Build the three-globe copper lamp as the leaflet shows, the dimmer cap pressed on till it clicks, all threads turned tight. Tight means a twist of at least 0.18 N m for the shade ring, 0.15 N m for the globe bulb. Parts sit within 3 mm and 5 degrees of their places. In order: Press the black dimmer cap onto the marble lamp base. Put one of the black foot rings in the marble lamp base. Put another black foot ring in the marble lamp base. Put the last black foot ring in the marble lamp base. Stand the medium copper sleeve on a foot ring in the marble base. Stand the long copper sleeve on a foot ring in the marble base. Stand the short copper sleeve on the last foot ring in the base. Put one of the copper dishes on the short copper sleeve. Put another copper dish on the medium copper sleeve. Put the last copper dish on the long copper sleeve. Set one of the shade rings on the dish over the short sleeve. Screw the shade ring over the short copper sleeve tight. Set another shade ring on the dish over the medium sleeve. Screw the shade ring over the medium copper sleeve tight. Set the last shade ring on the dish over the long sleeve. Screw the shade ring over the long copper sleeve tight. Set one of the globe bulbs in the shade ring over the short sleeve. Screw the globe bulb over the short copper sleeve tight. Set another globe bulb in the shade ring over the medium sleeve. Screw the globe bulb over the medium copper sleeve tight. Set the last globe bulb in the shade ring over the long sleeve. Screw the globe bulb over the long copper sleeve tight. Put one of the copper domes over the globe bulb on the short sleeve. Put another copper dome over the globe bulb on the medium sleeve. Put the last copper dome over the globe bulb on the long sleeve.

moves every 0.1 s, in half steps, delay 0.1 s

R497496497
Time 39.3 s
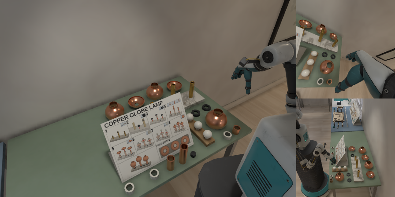C539 R600627426500600500484500599096t515488623i521606624m504606625r487607622l472604602e639639367

B500502504
B499508516
B498515532
B496522547
B495527558
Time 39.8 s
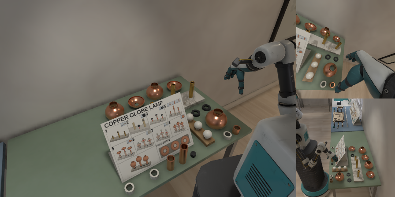C539 R588627427500600500478500598096t515488623i521606624m504606625r487607622l472604602e632640369

R495496497 B494531567
B494534573
B494534573
B494532568
B495527559
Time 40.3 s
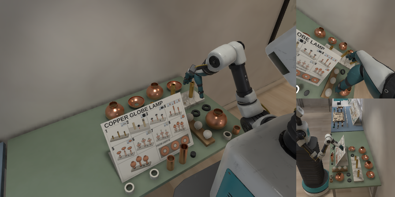C539 R540627420500600500454500589096t515488623i521606624m504606625r487607622l472604602e600639375

B496522548
B497516535
B499508518
hold
hold
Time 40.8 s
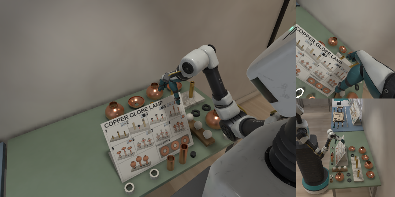C539 R517627411500600500443500582096t515488623i521606624m504606625r487607622l472604602e579639375

hold
hold
hold
hold
hold
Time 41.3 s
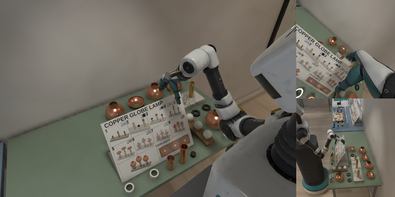C539 R518627412500600500443500582096t515488623i521606624m504606625r487607622l472604602e579639375

hold
hold
E491499
E467496
E434492
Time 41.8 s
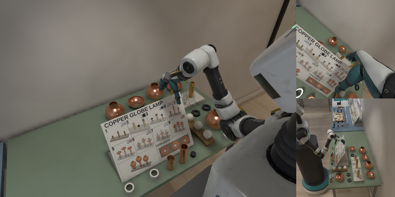C539 R518627412500600500443500582096t515488623i521606624m504606625r487607622l472604602e579639375

E400488
R498496496 E377486
E366485
E371485
E392488
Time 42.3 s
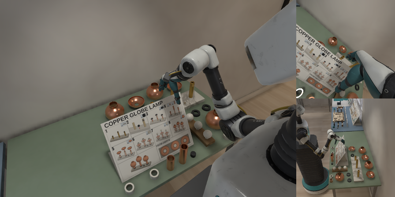C539 R518627412500600500443500582096t515488623i521606624m504606625r487607622l472604602e579639375

E424491
hold
hold
hold
hold
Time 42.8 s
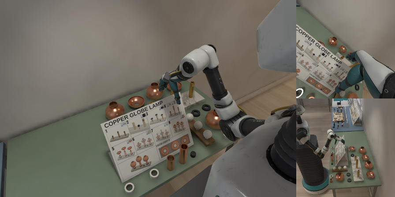C539 R518627412500600500443500582096t515488623i521606624m504606625r487607622l472604602e578639375

hold
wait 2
R496494498497500510500
R492490501495500525500
R488480497483504546500
R487464489471506564500
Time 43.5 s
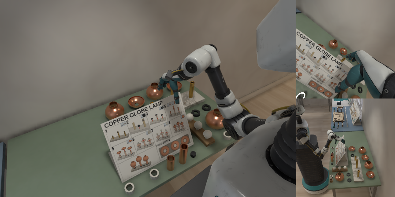C539 R516626412490599498443496582096t515488623i521606624m504606625r487607622l472604602e582639376

R488436479451510580500
R493410471436512588500
R499386472422516590500
R506376479417518584500
R515370494414518576500
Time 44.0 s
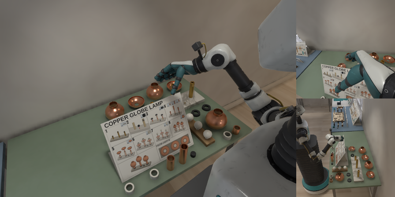C539 R512606406430561462454503589096t515488623i521606624m504606625r487607622l472604602e609630378

R523372507414516571500
R531376523413514567500
R536380536413514565500
R544388551411514565500
R550398563409514563500
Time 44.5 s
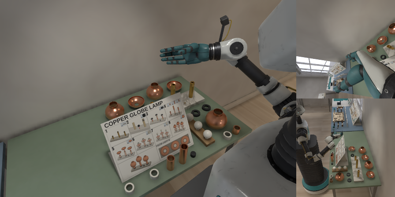C539 R519573410411481458454540579096t515488623i521606624m504606625r487607622l472604602e625621376

R555414576409512563500
R560428586410512561500
R565448595410512561500
R568466599410512559500
R568490601410512559500
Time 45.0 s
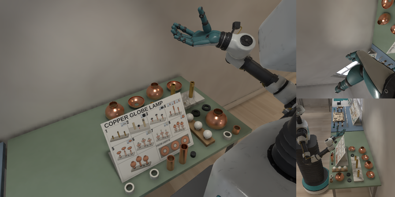C539 R535553432435424505433560544096t515488623i521606624m504606625r487607622l472604602e632615373

R568506601412512559500
R563526595418512556500
R559542588421510551500
R549552575431510546500
R539554558440510539500
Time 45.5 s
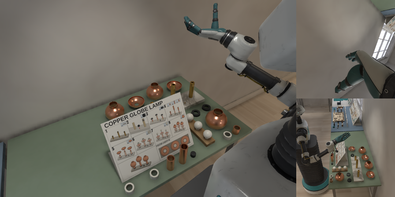C539 R554559458475429566411543513096t515488623i521606624m504606625r487607622l472604602e635615371

R536554548448510536500
R538566546442510539500
R542586549435512544500
R541604543429514545500
R536614536429516545500
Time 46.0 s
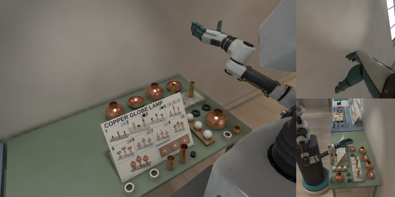C539 R565578472501467594401515506096t515488623i521606624m504606625r487607622l472604602e636617369

R531620523428516543500
R526624513428516543500
R518624500432516538500
R515626490432518536500
R510614481439516531500
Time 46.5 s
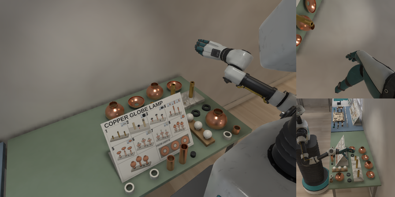C539 R573612477515529595403486520096t515488623i521606624m504606625r487607622l472604602e635621366

R505598477447516528500
R501572478460512521500
R500546482473508513500
R499522488487504506500
hold
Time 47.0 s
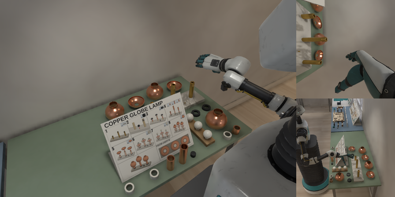C539 R575633472516563576409478536096t515488623i521606624m504606625r487607622l472604602e635624364

R498498498498500500500
hold
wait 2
Rr500497501
Ri501500500m501500500r500476499l501488505
Ri502500500m502500500r501442481l504457504
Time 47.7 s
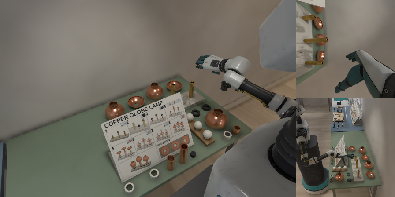C539 R575634471516564575410479537096t515488623i521606624m504606625r487606622l472604602e635624364

Ri502500500r502441455l507438480
Rr503464450l505452456
Rr501490469l502480458
Rr501499490l500499477
Rr500500495l501501493
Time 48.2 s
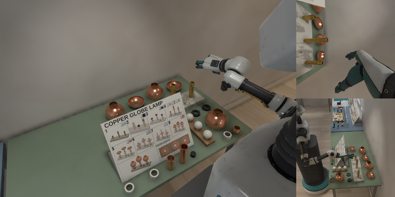C539 R575634471516564575410479537096t515488623i523606624m506606625r490540572l478538568e635624364

R498500496t500508501i501489501m500492500r500501495l501500497
R495506489498502500500t500512501i501485501m500488500
R489516475494502501500t500513501i500487500m500488500l500500499
R481534456488506503500t500512500i500489500m500488500
R474550437484508504500t500513500i500488500m500488500
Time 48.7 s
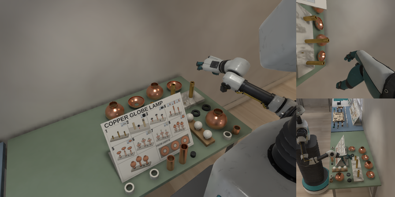C539 R574635470516565574410479538079t515499624i524591625m506595625r490540566l479539560e635625363

R470566419478510505500t500512500i500488500m500488500
R469574407474510505500t500511500i500495500m500489500
R468578401471510507500t500503500i500496500m500495500
R472578397469510508500t500503500i500498500m501496500
R476578394467510508500t500502500i500497500
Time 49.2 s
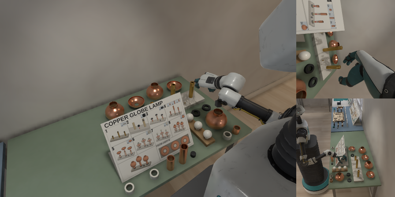C539 R568652450518578560414483548047t515516624i524578625m506578625r490540566l479539560e632636353

R480574396467508510500t499500500i500499500
R481574393465504512500t500501500
R481576393465502512500i500501500
R478576396465500512500
R470580399465498512500
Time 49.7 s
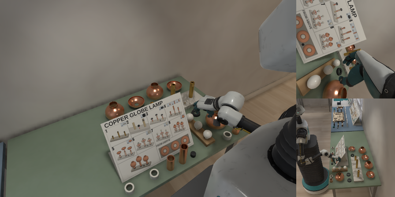C539 R563672423513593535418490557044t515517624i524576625m507576625r490540566l479539560e631644337

R461580404465494512500
R455580411467494512500
R454574421473494509500
R460564434477494507500
R469546455485496506500
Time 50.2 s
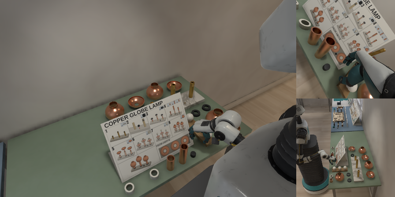C539 R554692399503600508417498556044t515517624i524576625m507576625r490540566l479539560e619654319

R479532472488496503500
R490524487
R496520496
hold
hold
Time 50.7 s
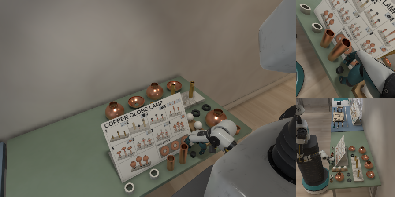C539 R549701392500600500415500553044t515517624i524576625m507576625r490540566l479539560e612657313

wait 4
R496496500
hold
hold
hold
R498510498
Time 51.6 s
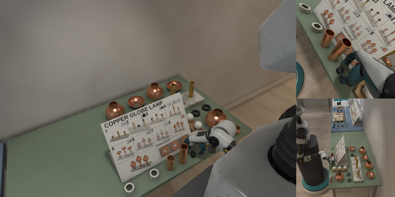C539 R549702392500600500415500553044t515517624i524576625m507576625r490540566l479539560e612658313

R496522498
R496530498
R496528500t500505500i500495500m500495500
R498520498
R498508500t500505500i500495500m500495500
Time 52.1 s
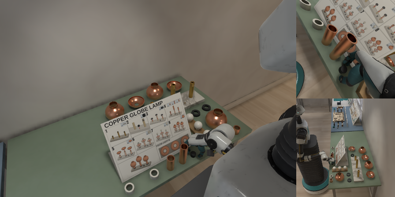C539 R549708392500600500415500553039t515519624i524574625m507574625r490540566l479539560e610658312

Rt500504500i500495500m500495500
R500500500t500504500i500495500m500495500
Rt500504500i500495500m500495500
Rt500505500i500495500m500495500
Rt500505500i500495500m500495500
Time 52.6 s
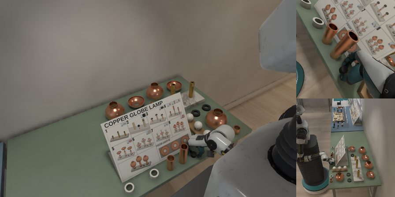C539 R549708392500600500415500553025t515526625i524566625m507566625r490540566l479539560e610658312

Rt500500499i500497500m500497500
Rt501509498i499496499m499496498l500500499
Rt501518495i499493498m499493497r500500497l501500497
Rt502525492i498490496m499490495
R498492500r500500497l501501497
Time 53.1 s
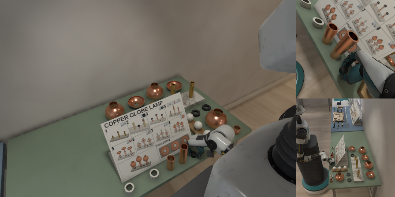C539 R549708392500600500415500553021t515528624i524564626m506563625r490540564l479539558e610658312

R496480500i498488496m500489495r500500497l501500497
R498462504m500489496l500500498
R503442510500502500500r500500497l500500498
R513426529502504500500
R526418553500506500500r500501497l500501498
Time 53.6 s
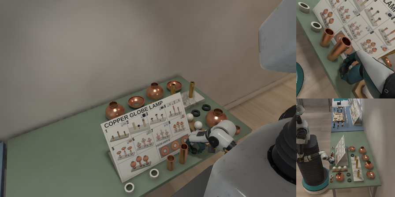C539 R550700393500600500416500554020t515529624i524563625m506563625r490540560l479540554e612658314

R533422579500508500500
R538426600500508500500
R535438611500508500500r500501498l500501498
R530444617500508500500
R519456613500508500500
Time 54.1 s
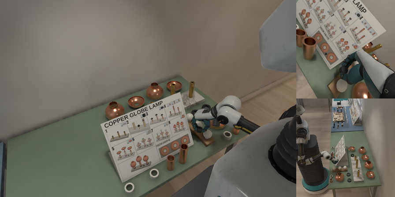C539 R558683415500600500419500559020t515529624i524563625m506563625r490541557l478541551e630644339

R510466602500508500500r499502499l500501500
R503478576
R498484551
R497490527
R497494510
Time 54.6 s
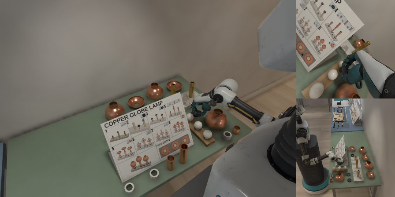C539 R561677435500600500422500562020t515529624i524563625m506563625r490543556l478542551e625640355

hold
R498498498
hold
hold
B499495504
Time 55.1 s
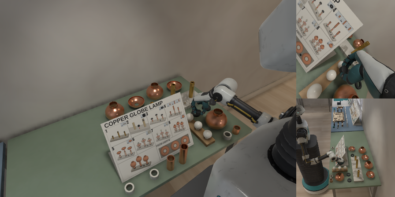C539 R560677436500600500422500562020t515529624i524563625m506563625r490543556l478542551e623641356

B497486511
B496476518
B495469524
B494464528
B493462530
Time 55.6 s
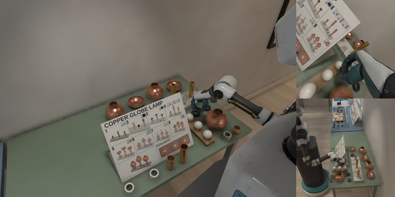C539 R562677441500600500418500558020t515529624i524563625m506563625r490543556l478542551e629641363

B493462529
B495467526
B496474521
B497483514
hold
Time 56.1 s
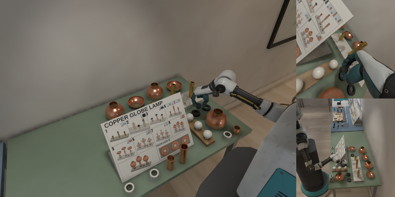C539 R563677450500600500413500550020t515529624i524563625m506563625r490543556l478542551e637641379

hold
hold
R498496500 B500500500
R504498502e510496508
Re514502511
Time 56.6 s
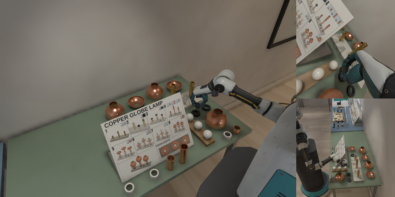C539 R562677449500600500413500549020t515529624i524563625m506563625r490543556l478542551e637641380

Re515508515
R498494498e517510519
R496492498e519508523
Re521508525
Rt501522493e523506525
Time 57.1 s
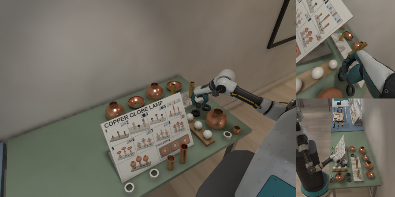C539 R563677450500600500413500550020t515529624i524563625m506563625r490543556l478542551e640643384

Re525502527
Re525498525
Re523496523
R498496498e521492521
Re517492517
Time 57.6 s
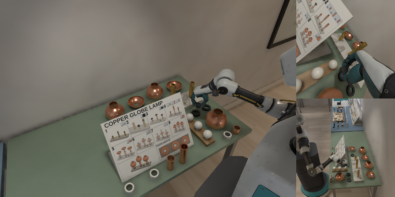C539 R563677450500600500413500550020t514529624i524563625m506563625r490543556l478542551e645645389

R498498498
hold
hold
hold
hold
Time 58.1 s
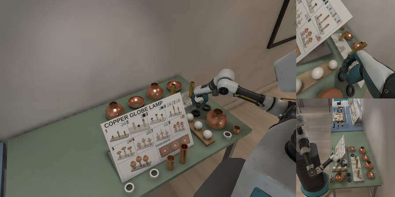C539 R563677450500600500413500549020t514528624i524563625m506563625r490543556l478542551e647644391

R496504510
R491508524
R484516549500502500500
R477524573500504500500
R468536597500506500500
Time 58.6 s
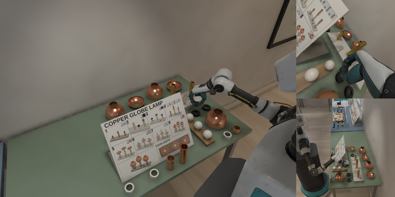C539 R561679457500600500414500550020t514528624i524563625m506563625r490543556l478542551e640651391

R462546609502508500500
R462548605502508500500
R466546593502508498500
R477534567502508498500
R486524541
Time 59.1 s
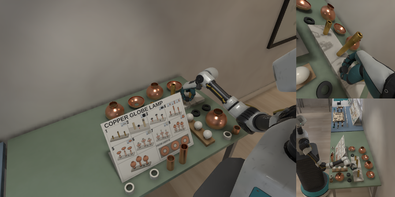C539 R553691481500600499417501555020t514528624i524563625m506563625r490543556l478542551e608658398

R495518520504504500500
R500518506
hold
hold
Rt503522493i498488496
